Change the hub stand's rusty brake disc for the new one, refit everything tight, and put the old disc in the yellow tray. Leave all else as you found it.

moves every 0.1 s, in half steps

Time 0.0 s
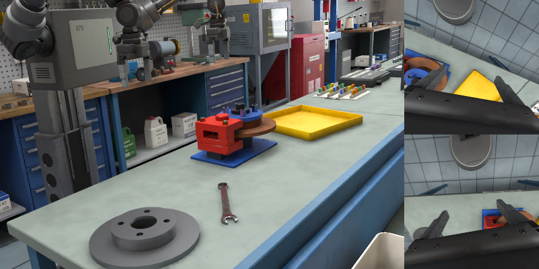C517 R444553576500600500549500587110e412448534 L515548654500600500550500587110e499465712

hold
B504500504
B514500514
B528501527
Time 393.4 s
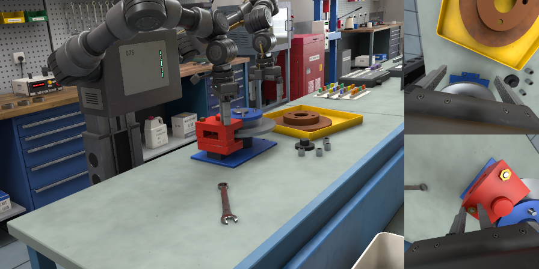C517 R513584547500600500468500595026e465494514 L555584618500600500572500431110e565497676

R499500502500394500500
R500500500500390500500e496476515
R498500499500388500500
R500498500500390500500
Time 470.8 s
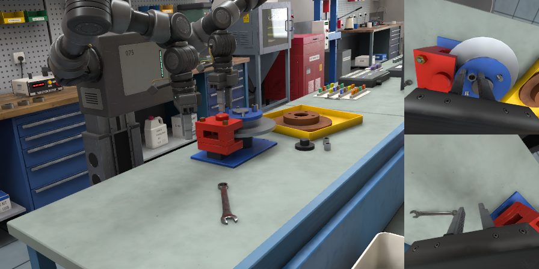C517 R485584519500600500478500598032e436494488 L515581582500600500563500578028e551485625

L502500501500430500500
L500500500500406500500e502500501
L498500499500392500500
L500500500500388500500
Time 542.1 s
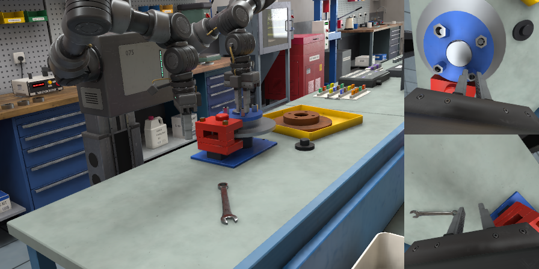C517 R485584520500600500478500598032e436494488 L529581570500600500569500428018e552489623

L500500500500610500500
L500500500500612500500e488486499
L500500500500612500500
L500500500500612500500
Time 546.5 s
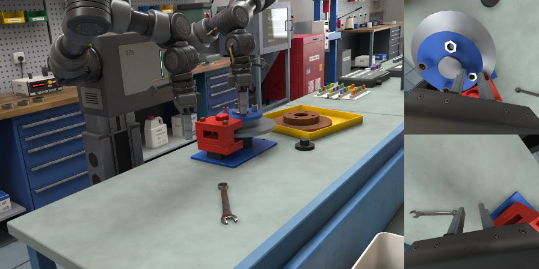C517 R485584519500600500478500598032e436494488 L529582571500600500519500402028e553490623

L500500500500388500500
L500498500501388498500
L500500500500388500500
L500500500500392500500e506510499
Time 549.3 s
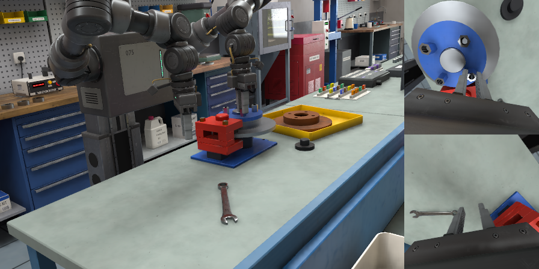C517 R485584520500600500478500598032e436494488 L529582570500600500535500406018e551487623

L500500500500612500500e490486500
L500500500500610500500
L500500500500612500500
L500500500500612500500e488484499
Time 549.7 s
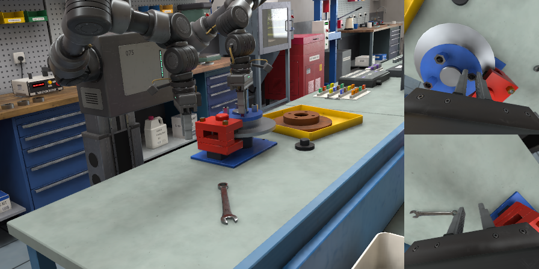C517 R485584520500600500478500598032e436494488 L529582570500600500454500411018e549484623

L500500500500612500500
L500500500500612500500
L500500500500612500500
L498500499500610500500e487484497
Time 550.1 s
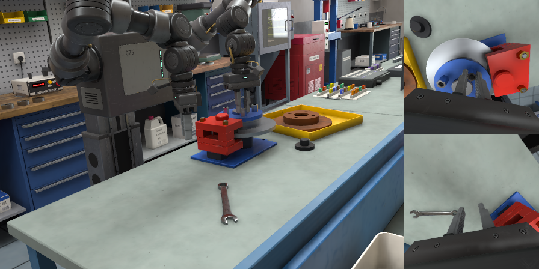C517 R485584519500600500478500598032e436494488 L529582571500600500403500475018e547481623

L498500499500610500500
L498500499500610500500
L498500499500612500500e486484499
L498500499500612500500
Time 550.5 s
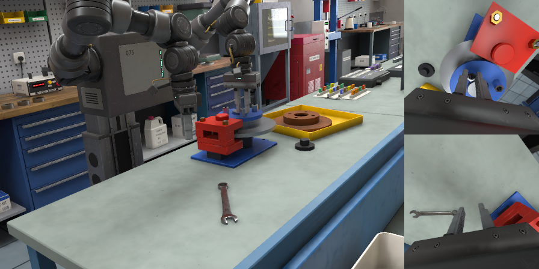C517 R485584520500600500478500598032e436494488 L529582571500600500416500554018e544478622

L498500499500612500500e497496500
L498500499500610500500
L498500499500610500500
L498500499500610500500
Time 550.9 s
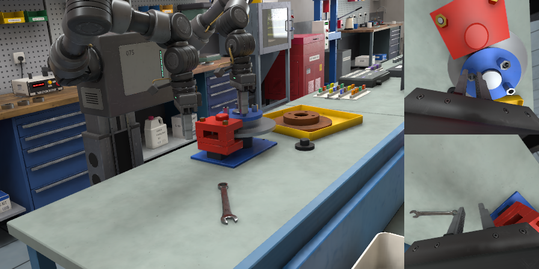C517 R485584520500600500478500598032e436494488 L529582570500600500483500599018e542477622

L498500499500602500500
L498500499500588500510
L497500500500552500500
hold
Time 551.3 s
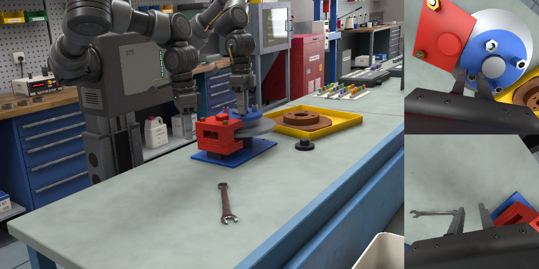C517 R485584519500600500478500598032e436494488 L529582570500600500543500590028e541476621

L500500500500502500500
L503498500500494500500
L502500501500464500500
R502500501 L502500501500430500500
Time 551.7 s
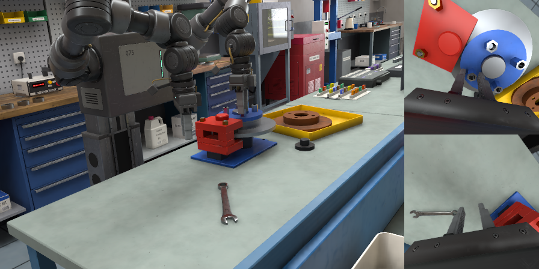C517 R485584519500600500478500598032e436494488 L529582570500600500534500594028e541476621

L500500500500404500500
L500500500500394500500
R498500499 L500500500500390500500e510510503
L500500500500388500500
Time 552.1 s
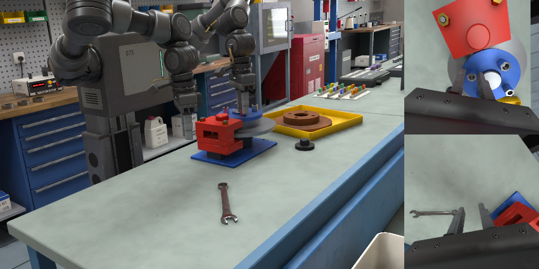C517 R485584519500600500478500598032e436494488 L529582570500600500460500592028e544479622

L497500500500388500500
L497500500500390500500e512512501
L500500500500390500500
L502500501500390500500
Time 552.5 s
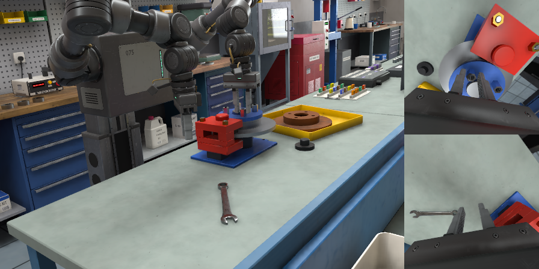C517 R485584519500600500478500598032e436494488 L529582570500600500405500532028e547482622

L500500500500388500500e510512503
L500500500500388500500
L500500500500390500500
L500500500500390500500e507510501
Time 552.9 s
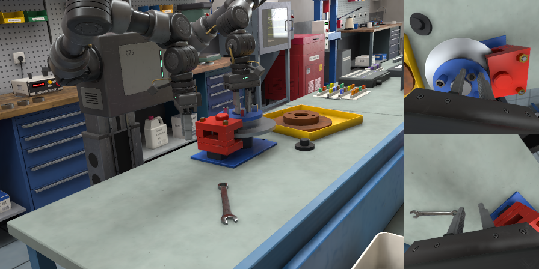C517 R485584519500600500478500598032e436494488 L529582570500600500413500451028e549485623

L500500500500388500500
L499500502500388500500
L499500502500388500500
L500500500502390501500e504510498
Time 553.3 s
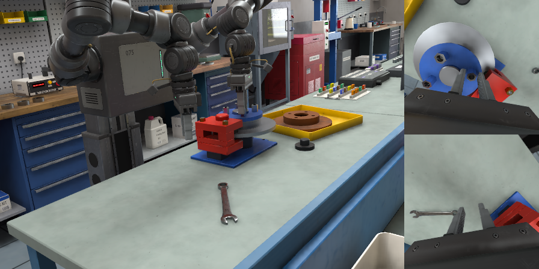C517 R485584519500600500478500598032e436494488 L529582570500600499477499403028e551488623

L500500500502388501500
L500500500501388498500
L500500500500388500500
L500500500500388500500e506510499
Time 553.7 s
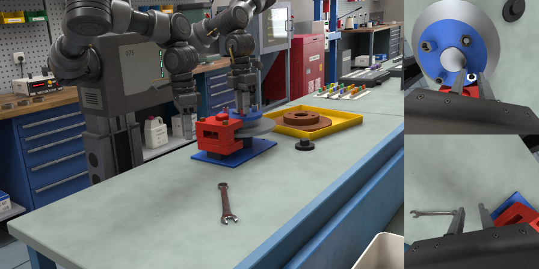C517 R485584519500600500478500598032e436494488 L529582570500600500557500418028e553491623

L500500500500388500500
L500498500500390500500
L500500500500400500500
L500500500500414500500e503506500
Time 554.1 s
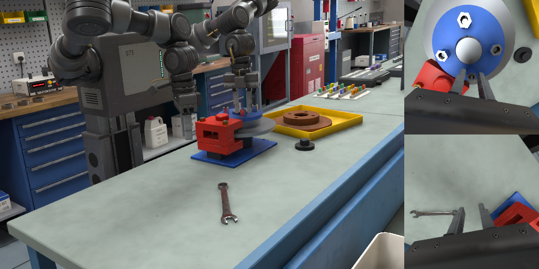C517 R485584519500600500478500598032e436494488 L529582570500600500599500483028e554494623

L499500502500448500500
L499498502500482500500
hold
L500500500500500500482
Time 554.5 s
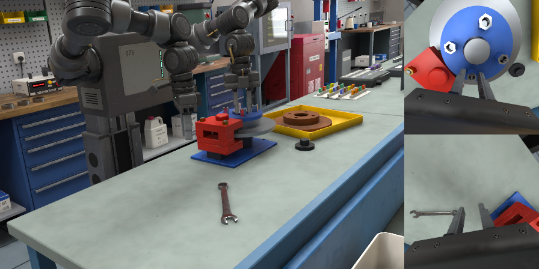C517 R485584519500600500478500598032e436494488 L529582571500600500600500507028e554494623

hold
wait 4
L500500500500500500492
hold
hold
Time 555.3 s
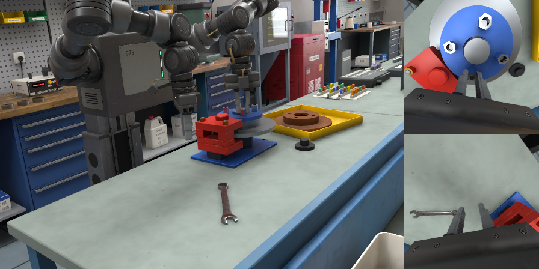C517 R485584519500600500478500598032e436494488 L529582570500600500600500507018e554494623

hold
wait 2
L500500500500536500500
L500500500500574500500
L500500500500596500500e493486499
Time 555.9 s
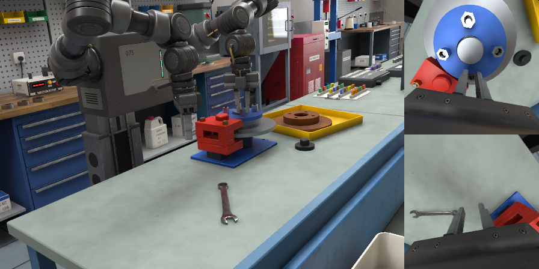C517 R485584519500600500478500598032e436494488 L529582570500600500596500472018e554493623

L500500500500608500500
L498500499500612500500
L500500500500610500500
L500500500500612500500e490484500
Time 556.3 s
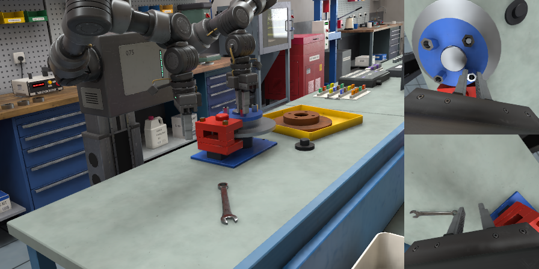C517 R485584519500600500478500598032e436494488 L529582570500600500544500410018e553491623

L500500500500612500500
L500500500500612500500
L500500500500612500500e491484498
L500500500500612500500
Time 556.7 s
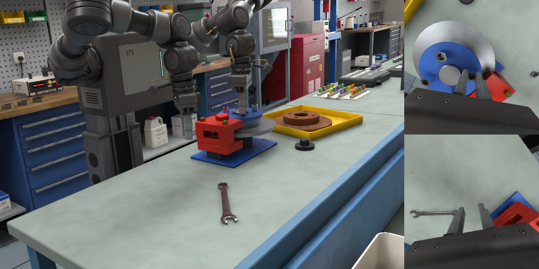C517 R485584519500600500478500598032e436494488 L529582570500600500463500407018e551487623

L500500500500612500500
L500500500500610500500
L500500500500612500500e487484500
L500500500500612500500
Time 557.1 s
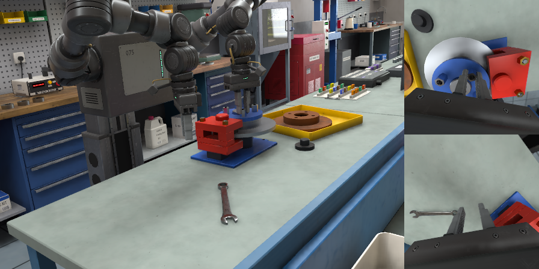C517 R485584519500600500478500598032e436494488 L529582570500600500406500465018e549485623

L500500500498610499500
L500500500500612500500e490484500
L500500500500612500500
L500500500500612500500
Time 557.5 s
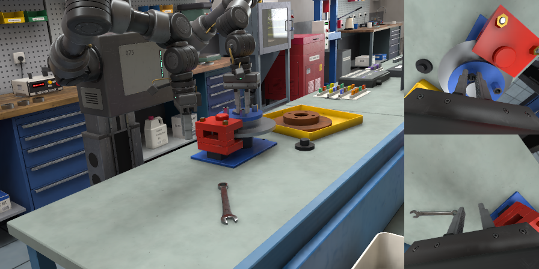C517 R485584519500600500478500598032e436494488 L529582570500600500411500545018e547482622

L500500500500610500500e488486499
L500500500500604500500
L500500500500590500500
L500500500500574500500
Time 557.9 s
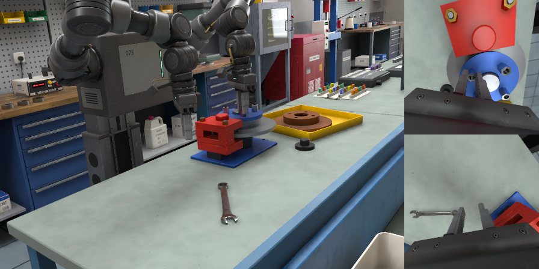C517 R485584519500600500478500598032e436494488 L529582570500600500464500593018e545479622

L500500500500564500500e491490498
L500500500500558500500
L500500500500552500500
L500500500500534500500
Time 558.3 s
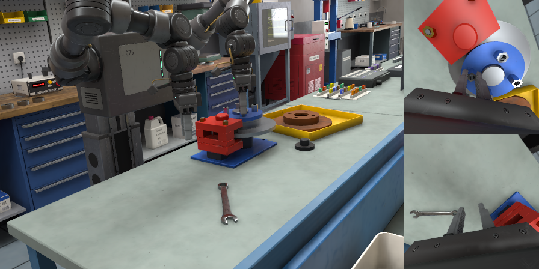C517 R485584519500600500478500598032e436494488 L529582570500600500502500600019e543478622

hold
hold
L498500499500502500515
hold
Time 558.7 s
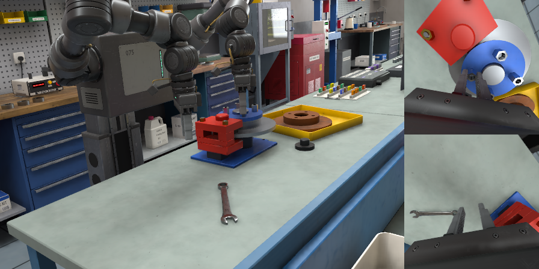C517 R485584519500600500478500598032e436494488 L529582570500600500504500600027e543478622

hold
hold
hold
hold
L500484503
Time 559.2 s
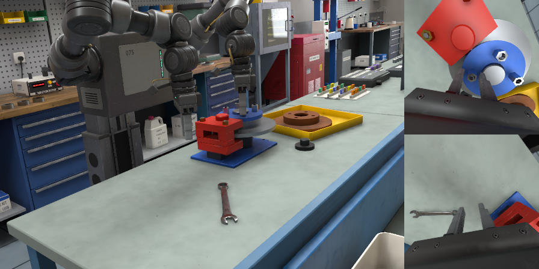C517 R485584519500600500478500598032e436494488 L529582570500600500505500600034e543478621

L502470501
L507460501500498500500
L517462501500492500513
L539474502500482500500
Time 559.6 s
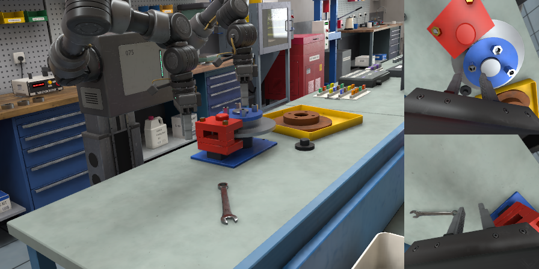C517 R484584519500600500478500598032e436494488 L532574570500600500501500600045e542474625

L562490502500472500500
L583500504500464500500e535528520
L596506504500458500500e545544520
L598520505500454500500e546552513
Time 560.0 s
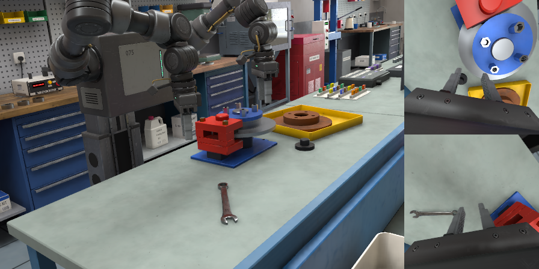C517 R485584519500600500478500598032e436494488 L550574571500600500472500596047e548479630

L593534504500450500500e541554506
L582552503500452500500e541566499
L574566502501452498500e539572495
L570574504501454498500e532568492
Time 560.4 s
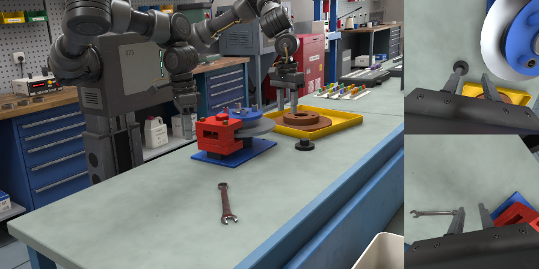C517 R485584519500600500478500598032e436494488 L567586572499600500440499580047e557493630

L566576503500456497500
L557572502500460497500e523570493
L546560500498468499500e521566496
L527548501498480499500
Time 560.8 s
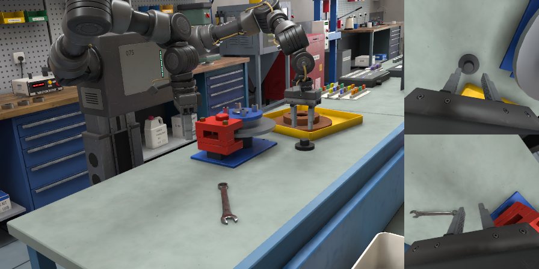C517 R485584519500600500478500598032e436494488 L579601573499600500421499561047e562507628

L513536500498490499500
L503522500
L498512499
L498506499
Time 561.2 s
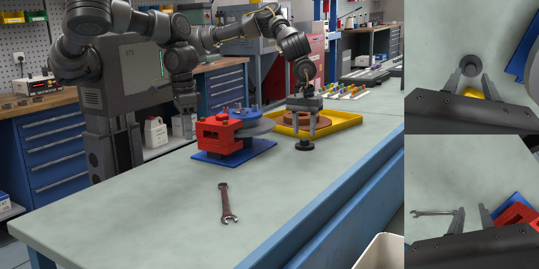C517 R485584519500600500478500598032e436494488 L580605573500600499419500559047e564511628

L500504500
hold
hold
hold
L500508497
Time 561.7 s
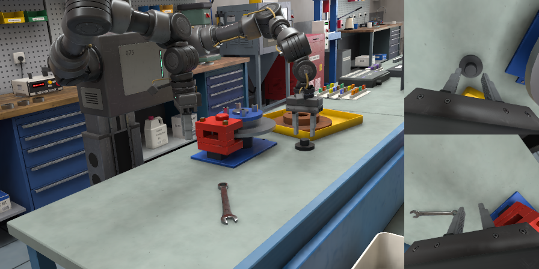C517 R485584519500600500478500598032e436494488 L580606573500600499419500559047e564512628

L501516496
L502524497
L501528498
L500526500
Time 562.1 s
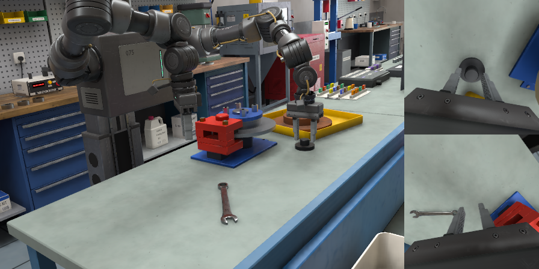C517 R485584519500600500478500598032e436494488 L580611572500600500419500559047e564515627

L500520500
L500510500
hold
hold
L500500500500500500475
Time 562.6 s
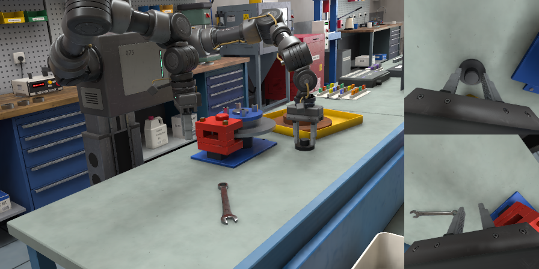C517 R485584519500600500478500598032e436494488 L580613572500600499419500559047e564517626

hold
hold
hold
hold
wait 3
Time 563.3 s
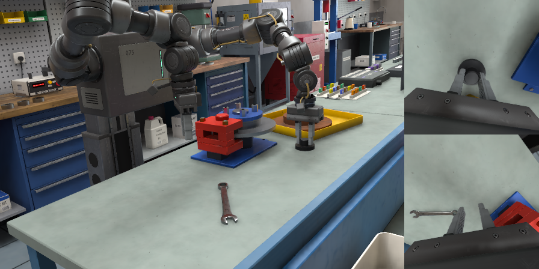C517 R485584519500600500478500598032e436494488 L580613572500600499419500559031e564517626

L499484502
L496466502
L482440504
L467418507502502501500
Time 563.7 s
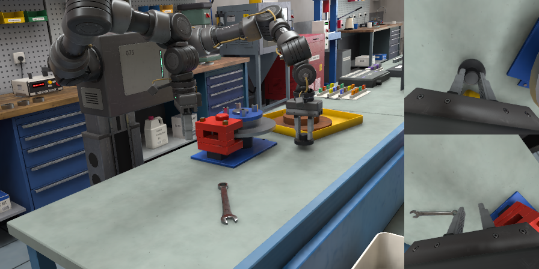C517 R485584519500600500478500598032e436494488 L579607572500600499419500559031e564512628

L454406510
L449408511502504501500
L446408511
L443412511500502500500
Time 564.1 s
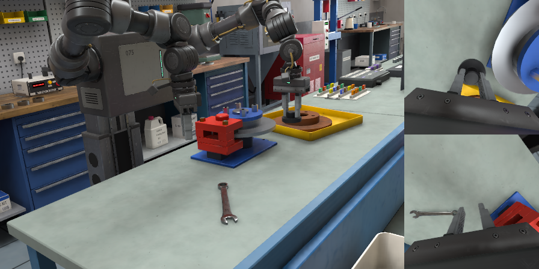C517 R485584519500600500478500598032e436494488 L568587575500600500421500561031e561499633

L439416513500502500500e474430520
L432426515502504501500e468426518
L418446517e475446516
L407470519502502501500e484470510
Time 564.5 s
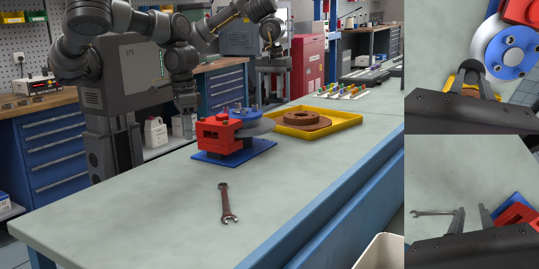C517 R485584519500600500478500598032e436494488 L553571578500600500422500562031e556485638

L401486519500504500500e489480504
L401496519e490484497
L415500517500502503500
L433504514
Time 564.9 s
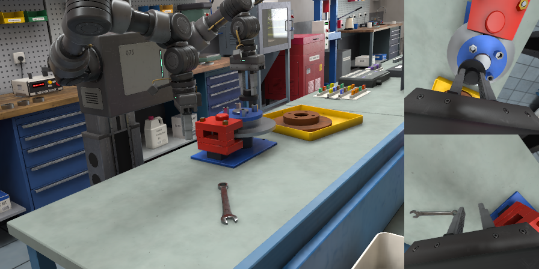C517 R485584519500600500478500598032e436494488 L533569582501600500423501564031e553482638

L459514506
L480522502
L494522501
L500516500
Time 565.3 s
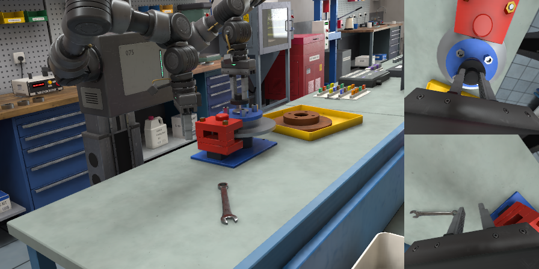C517 R485584519500600500478500598032e436494488 L528573583500600500423500564031e554483635

L500512500
L499508502
L499506502
hold
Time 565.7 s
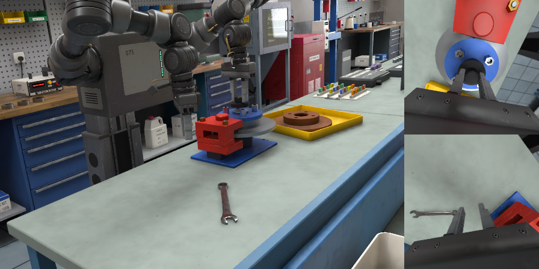C517 R485584519500600500478500598032e436494488 L528575583500600500423500564031e555485635

hold
hold
L500508500
L500514500
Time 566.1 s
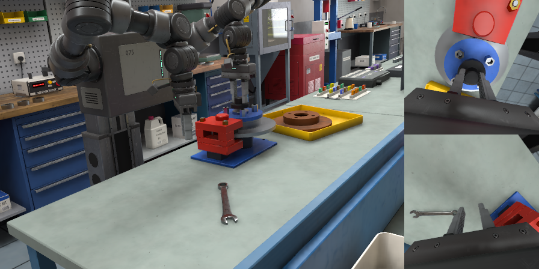C517 R485584519500600500478500598032e436494488 L528576583500600500423500564031e555485634

L502516501
L502514501
L500514500
L500512500
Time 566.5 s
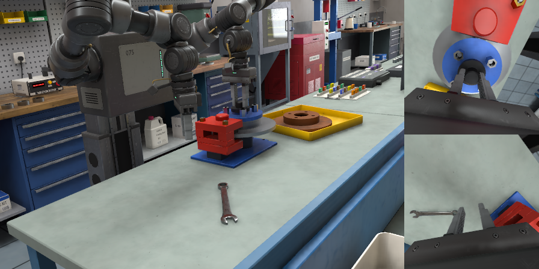C517 R485584519500600500478500598032e436494488 L528580583500600500423500564031e556488633

L500512500
L500512500
L500512500
L500518500
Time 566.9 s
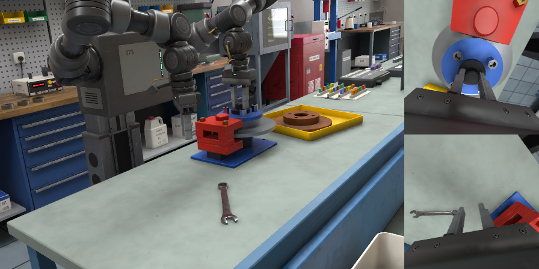C517 R484584520500600500478500598032e436494488 L528581583500600500423500564031e556489633

L500522500
L500526500
L500526500
hold
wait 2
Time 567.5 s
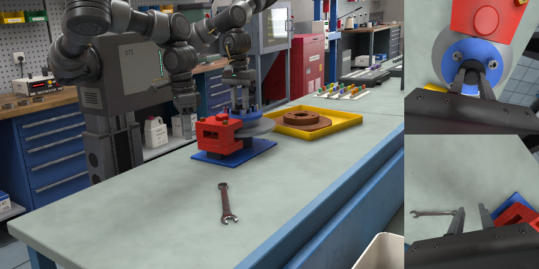C517 R484584520500600500478500598032e436494488 L528581583500600500423501564031e556489633

L500520500
L500516500
L500510500
L500504500
L500500500
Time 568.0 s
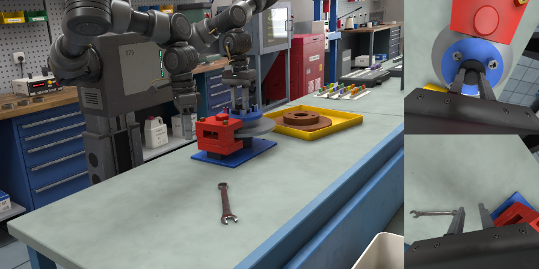C517 R485584519500600500478500598032e436494488 L528581583500600500423500564031e556489633

L500496500e494490501
hold
hold
R502500501
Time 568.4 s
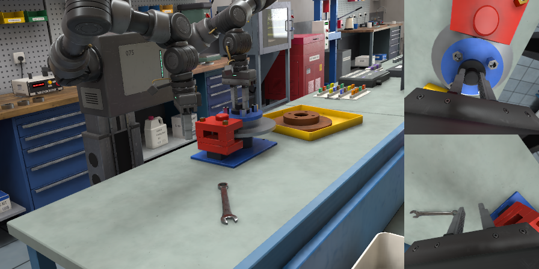C517 R485584519500600500478500598032e436494488 L528581583500600500423500564031e556488633

L500498500500502500516
hold
L500500500502500501500
R497500500
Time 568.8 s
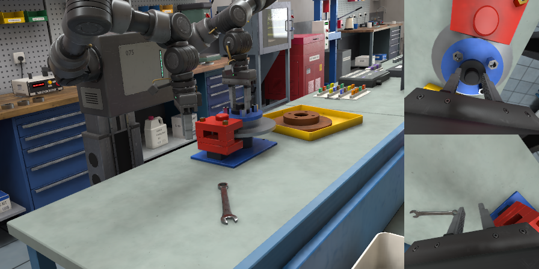C517 R485584520500600500478500598032e436494488 L528581583500600500423500564047e556488633

hold
hold
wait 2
L500484500
L502466501
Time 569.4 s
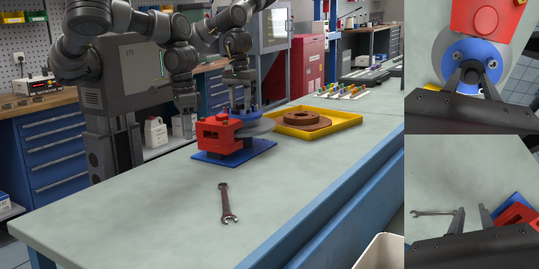C517 R485584519500600500478500598032e436494488 L528580583500600500423500564047e556487633

L505452509
L513446523500500500533
L531450545
L545458563
